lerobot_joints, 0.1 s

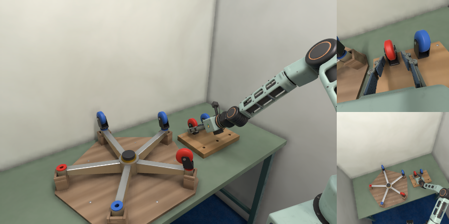R joints 34 66 39 102 -2 -24 135, 720 37 61, 76 24 -60, 30 -95 -1, 58. Torso joints 356. Base. Camera -143 488 647, 84 -29 -46, -32 -95 1
{"j1.pos": 34.2, "j2.pos": 66.0, "j3.pos": 39.2, "j4.pos": 102.5, "j5.pos": -2.3, "j6.pos": -24.4, "j7.pos": 135.5, "grip.pos": 42, "t1.pos": 356.2, "forward.pos": 0.0, "left.pos": 0.0, "turn_left.pos": 0.0}

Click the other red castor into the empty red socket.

{"j1.pos": 34.3, "j2.pos": 65.9, "j3.pos": 39.2, "j4.pos": 102.5, "j5.pos": -2.3, "j6.pos": -24.4, "j7.pos": 135.5, "grip.pos": 13, "t1.pos": 356.2, "forward.pos": 0.0, "left.pos": 0.0, "turn_left.pos": 0.0}
